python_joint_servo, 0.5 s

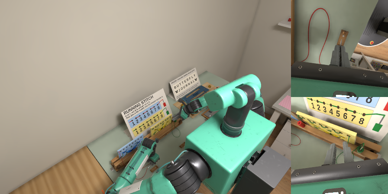R joints 63 62 -97 119 -146 33 -132, 538 -212 161, 52 43 -74, 57 -82 -7, 18. L joints 37 38 -71 115 49 -89 -12, 407 127 74, -4 -5 -100, -99 -14 5, 3. Torso joints 787. Base. Camera -137 555 1279, 60 -45 -66, -63 -77 -5
right.servo_j([1.093, 1.088, -1.686, 2.073, -2.550, 0.581, -2.302])
right.gripper.move(0.018)
left.servo_j([0.638, 0.662, -1.241, 2.013, 0.862, -1.560, -0.215])
left.gripper.move(0.003)
torso.move(0.787)
base.move(0.000, 0.000, 0.000)

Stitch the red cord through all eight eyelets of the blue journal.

right.servo_j([1.104, 0.874, -1.632, 2.074, -2.396, 0.782, -2.143])
left.servo_j([0.602, 0.765, -1.064, 1.980, 1.081, -1.498, -0.092])
left.gripper.move(0.000)
